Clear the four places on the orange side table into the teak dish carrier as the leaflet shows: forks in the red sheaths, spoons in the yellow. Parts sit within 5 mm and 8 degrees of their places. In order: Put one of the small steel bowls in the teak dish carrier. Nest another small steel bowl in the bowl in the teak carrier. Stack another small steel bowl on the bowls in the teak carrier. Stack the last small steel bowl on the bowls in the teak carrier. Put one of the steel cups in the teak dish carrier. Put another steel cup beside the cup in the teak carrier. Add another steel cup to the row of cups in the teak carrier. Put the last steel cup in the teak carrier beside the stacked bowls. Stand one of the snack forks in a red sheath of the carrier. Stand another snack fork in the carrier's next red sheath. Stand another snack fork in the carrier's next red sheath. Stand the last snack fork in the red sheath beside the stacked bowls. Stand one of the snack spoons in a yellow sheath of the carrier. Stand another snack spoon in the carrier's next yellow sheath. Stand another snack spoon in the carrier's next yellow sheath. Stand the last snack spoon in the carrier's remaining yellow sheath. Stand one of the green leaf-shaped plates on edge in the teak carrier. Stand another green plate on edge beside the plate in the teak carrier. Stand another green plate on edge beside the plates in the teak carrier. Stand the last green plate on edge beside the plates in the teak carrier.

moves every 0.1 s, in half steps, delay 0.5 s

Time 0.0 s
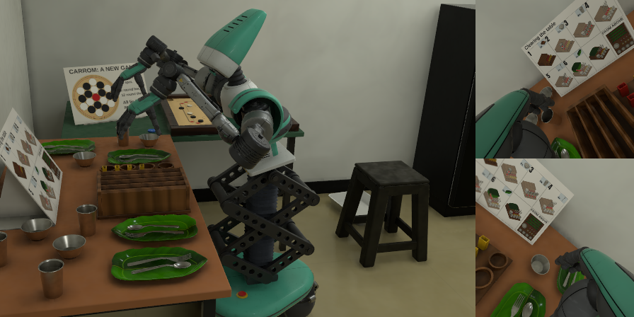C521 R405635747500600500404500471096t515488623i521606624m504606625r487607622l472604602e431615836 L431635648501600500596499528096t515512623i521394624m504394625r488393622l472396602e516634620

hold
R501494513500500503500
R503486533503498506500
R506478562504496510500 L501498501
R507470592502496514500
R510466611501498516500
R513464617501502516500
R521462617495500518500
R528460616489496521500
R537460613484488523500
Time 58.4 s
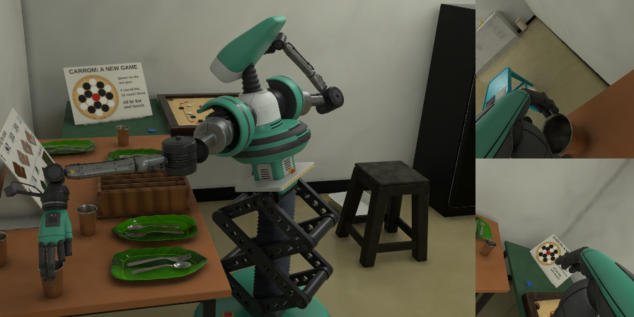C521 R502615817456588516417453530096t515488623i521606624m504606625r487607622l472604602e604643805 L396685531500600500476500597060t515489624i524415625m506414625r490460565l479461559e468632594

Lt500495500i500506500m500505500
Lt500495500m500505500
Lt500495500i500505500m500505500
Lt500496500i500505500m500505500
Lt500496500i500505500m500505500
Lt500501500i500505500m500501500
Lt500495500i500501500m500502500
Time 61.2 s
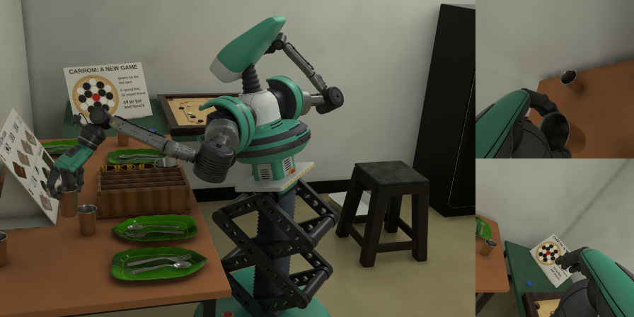C521 R502615817456588516417453530096t515488623i521606624m504606625r487607622l472604602e604643806 L391658590498600500572501569049t515486624i524422625m506422625r490458556l478459551e491633589

L495494627501560499500e446506509
L495496627501562499500
L497498629500562500500
L498502630500560500500
L498504630500560500500
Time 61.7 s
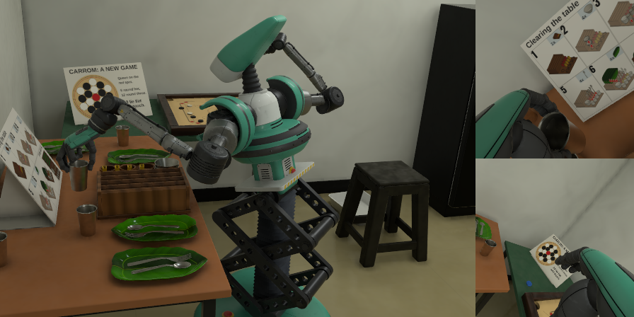C521 R502615817456588516417453530096t515488623i521606624m504606625r487607622l472604602e604643805 L390654624497600500598502520049t515486624i524422625m506422625r490457556l478458551e486634589

L498508627501560499500
L498514627501560499500
L500520629500560500500
L501526627499560499500
L501532622500558497500t502479496
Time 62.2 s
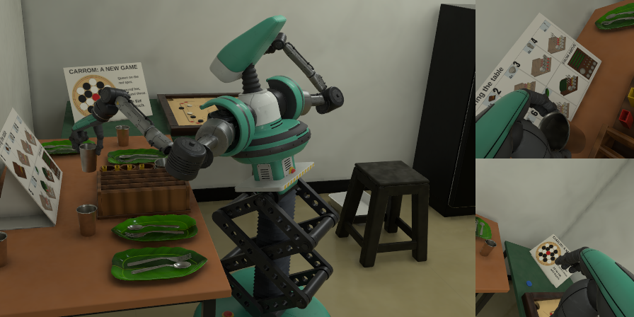C521 R502615817456588516417453530096t515488623i521606624m504606625r487607622l472604602e604643805 L389653658498600500593502464049t515486624i524422625m506422625r490457556l478458551e470633593

L502544613501556499500
L502556599501552499500e443502562
L502556567501538499500
L502544534503520500500
L501526513503508500500
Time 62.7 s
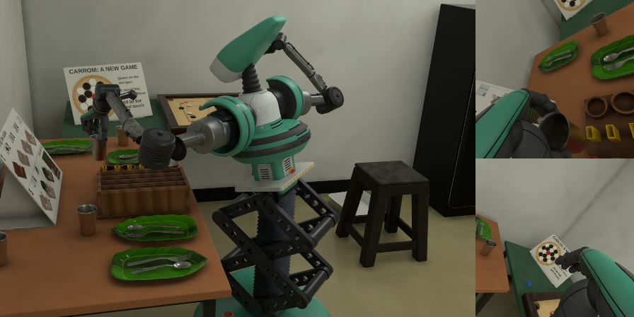C521 R502615817456588516417453530096t515488623i521606624m504606625r487607622l472604602e604643805 L388658692499600499560500420049t515486624i524422625m506422625r490457556l478458551e448630605

hold
hold
hold
hold
hold
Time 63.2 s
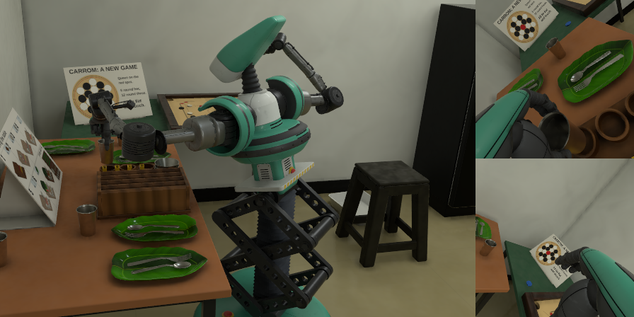C521 R502615818456588516417453530096t515488623i521606624m504606625r487607622l472604602e604643805 L388670713501600500525499403049t516486624i524422625m506422625r490457556l478458551e435632618

L503500500
hold
L501498499
hold
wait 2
L500514497
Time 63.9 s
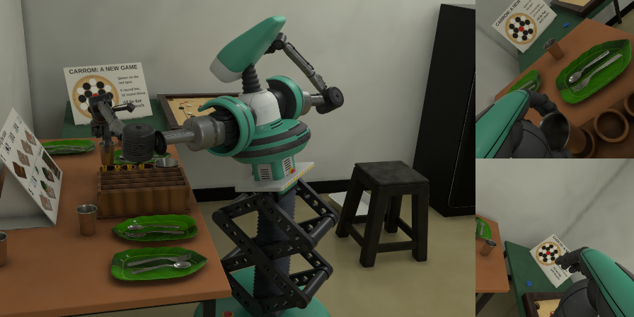C521 R502615817456588516417453530096t515488623i521606624m504606625r487607622l472604602e604643805 L389672714501600500524500403049t516486624i524422625m506422625r490457556l478458551e435632618

L500528494
L500534494497502500500
L500534497
L500532500500500500500
L500526500
L499514499
hold
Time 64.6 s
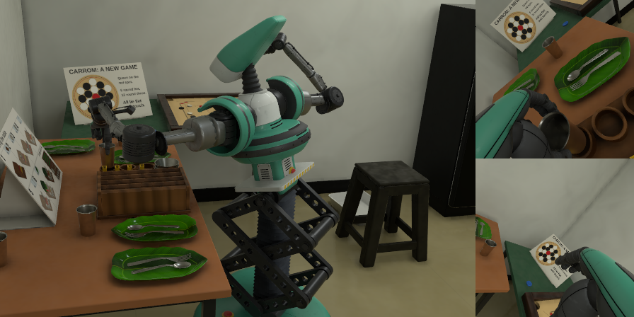C521 R502615817456588516417453530096t515488623i521606624m504606625r487607622l472604602e604643805 L389675713501600500524500403049t516486624i524422625m506422625r490457556l478458551e436633618

hold
L501500499t501484498i499508499m500508498
Lt500495500i500503500m500503500
Lt500501500i500499500m500499500
Lt500501500i500499500m500499500
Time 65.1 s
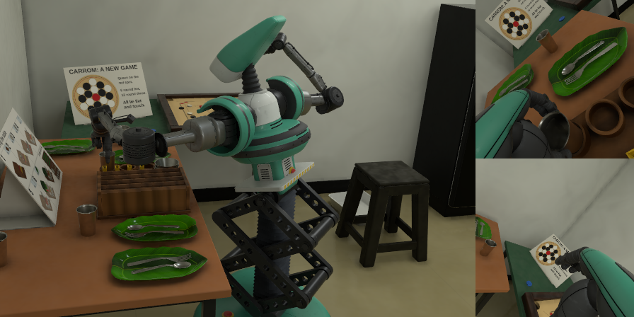C521 R502615817456588516417453530096t515488623i521606624m504606625r487607622l472604602e604643805 L389682713501600500524499403049t516485624i524422625m506422625r490457556l478458551e436634618

Lt500501500i500498500m500498500
Lt500502500i500498500m500498500
Lt500505500i500494500m500495500r500501501l500501501
Lt500507500i500492500m500492500r500501502l500500503
Lm500494500r500502506l500501504
Lt499503500r500501504l501502506
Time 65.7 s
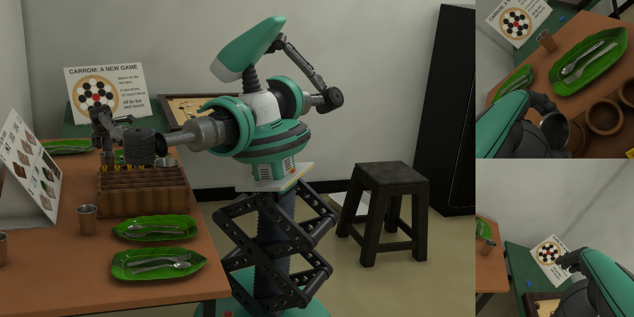C521 R502615817456588516417453530096t515488623i521606624m504606625r487607622l472604602e604643805 L389682712501600500524499403053t516488624i524420625m506419626r490457556l478458551e436634618

L500496500r500502506
L500478500r500501505l500500502
L500460500r500501503l500500502
L500454500r500500502
L500458500
L500474500
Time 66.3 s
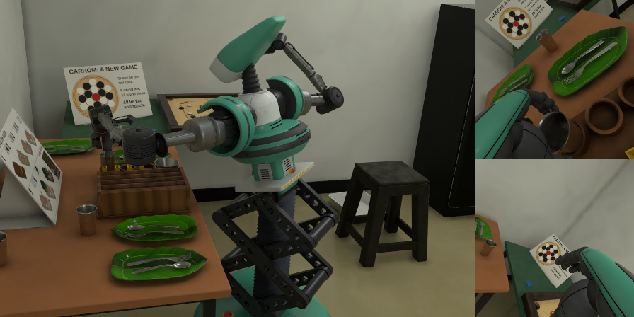C521 R502615817456588516417453530096t515488623i521606624m504606625r487607622l472604602e604643805 L389682712501600499524499403068t516494624i524412625m506412626r490459561l478459555e436634618

hold
hold
L499484484501490501500t500503500i499497500m500497500
L496468463501478501500t500505500i499495500m500495500
L493462428501468501500
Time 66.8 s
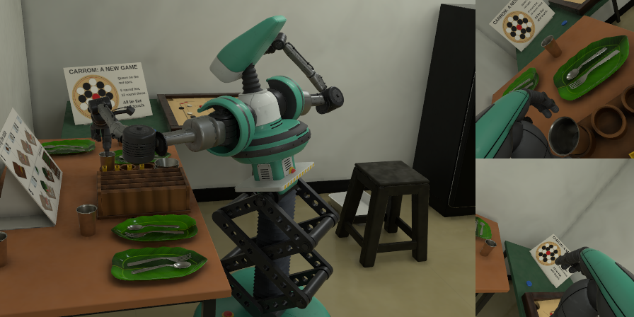C521 R502615817456588516417453530096t515488623i521606624m504606625r487607622l472604602e604643805 L389672712501600500524500403068t515495624i524411625m506412626r490460566l478460559e435633618

L490464398503462503500i500498500
L486472379501460504500
L485478375501458501500
L483484373501458501500
L482486375501458501500e574506456
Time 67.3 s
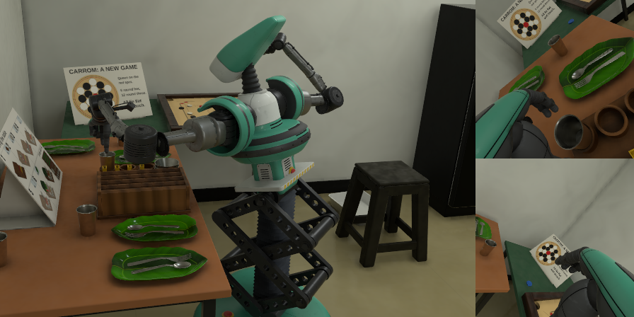C521 R502615817456588516417453530096t515488623i521606624m504606625r487607622l472604602e604643805 L388669709500600500531500405073t515497624i524409625m506409626r490460566l478460559e438632615

L479490375503456500500e568508467
L478492376503456500500e559508475
L476494375501454499500e549506482
L473494375501454499500
L471498374500452500500
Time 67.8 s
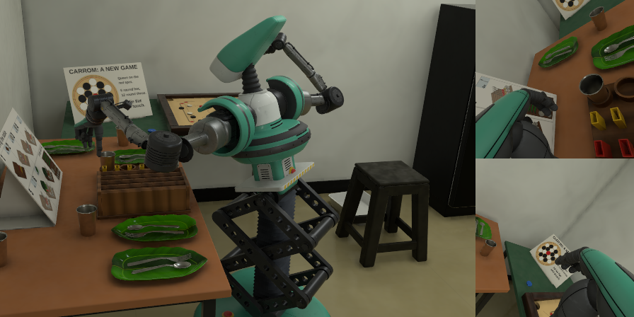C521 R502615817456588516417453530096t515488623i521606624m504606625r487607622l472604602e604643805 L384662677497600502564503424078t515500624i523407625m506407626r490460566l478460559e458631598

L469500376500452500500
L468500377501450499500
L465504380500450497500e500500500
L462506380500450497500e484502504
L458508381499448499500
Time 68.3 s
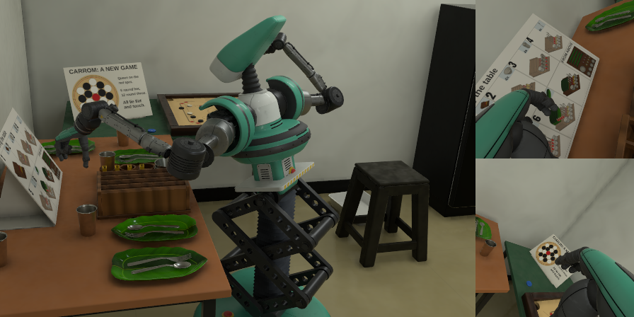C521 R502614817456588516417453530096t515488623i521606624m504606625r487607622l472604602e604643805 L378660643496600503590505457078t515500624i524407625m506407626r490460566l478460559e474633592

L455512381499448499500
L452516384499450499500
L449520386497450497500
L446526389497450497500
L446534398497454497500
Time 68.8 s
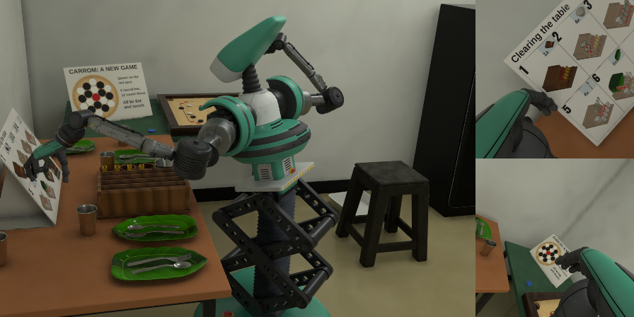C521 R502615817456588516417453530096t515488623i521606624m504606625r487607622l472604602e604643805 L369660609497600503600503503078t515500624i524407625m506407626r490460566l478460559e476632591

L449540410497458500500
L461542438497468500500
L477540467497480500500
L488524487
L494508497496498501500
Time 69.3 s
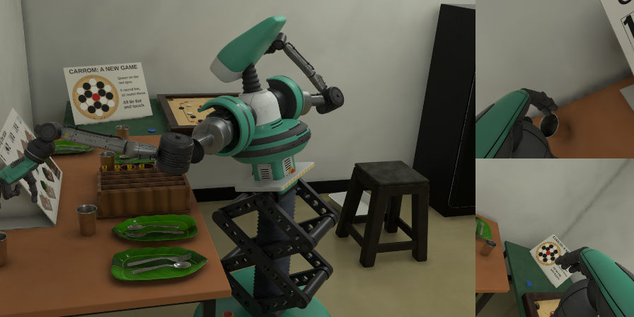C521 R502615817456588516417453530096t515488623i521606624m504606625r487607622l472604602e604643805 L357665577499600502587500549078t515500624i524407625m506407626r490460566l478460559e462631596

hold
hold
hold
hold
hold
